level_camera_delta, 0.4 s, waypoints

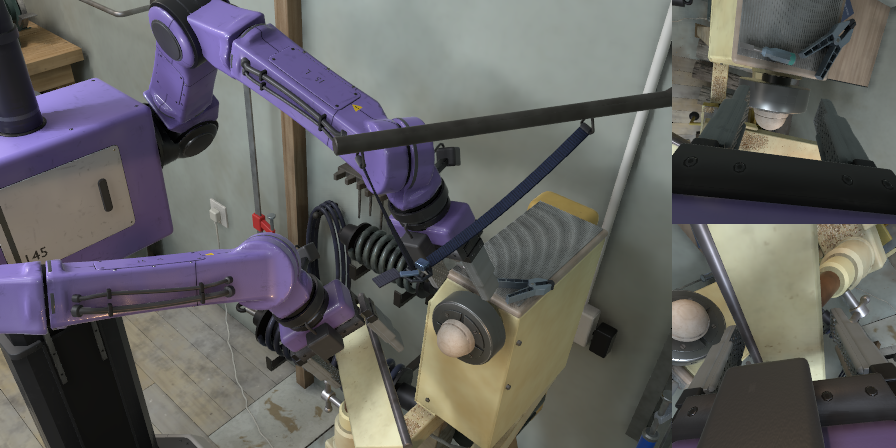R 35 640 574, 57 82 10, -81 58 -12, 90. L 158 531 604, 46 89 3, 67 -32 -66, 66. Camera 1739, 0 59 81, 100 0 0

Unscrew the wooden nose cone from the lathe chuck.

R477447488498500500500
